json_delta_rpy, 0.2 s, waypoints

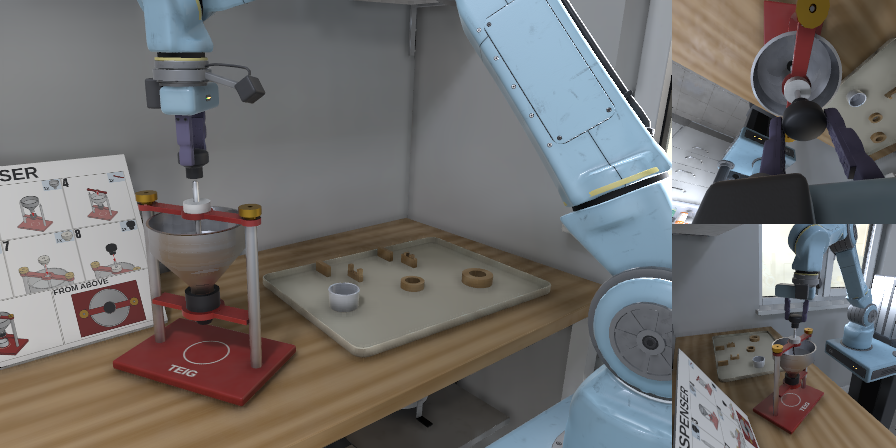R 555 246 312, 1 0 -100, 75 -66 0, 38. Base. Camera -119 508 441, 77 -57 -30, -59 -81 1

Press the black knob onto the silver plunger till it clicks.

{"arm": {"position": {"x": 0.1, "y": -0.1, "z": -10.0}, "rotation": {"roll": 0.1, "pitch": 0.5, "yaw": -0.1}, "grip": 0.39}, "base": {"forward": 0.0, "left": -0.3, "turn_left": 0.0}}
